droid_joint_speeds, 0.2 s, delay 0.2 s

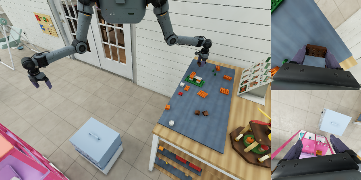R joints 16 15 41 74 2 -96 -45, 415 -602 1006, 0 0 -100, 0 100 0, 94. L joints -10 18 106 64 -34 -82 28, -79 721 926, 0 0 -100, -98 -17 0, 63. Torso joints 670. Base. Camera 1125 180 1698, -71 -7 -70, -8 100 -2

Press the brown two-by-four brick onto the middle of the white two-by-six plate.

[0.00, 0.00, 0.00, 0.00, 0.00, 0.00, 0.00, 0.00, 0.32, -0.27, -0.24, 0.59, -0.30, -0.34, -0.16, 0.44, 0.000, 0.000, 0.000, 0.00]
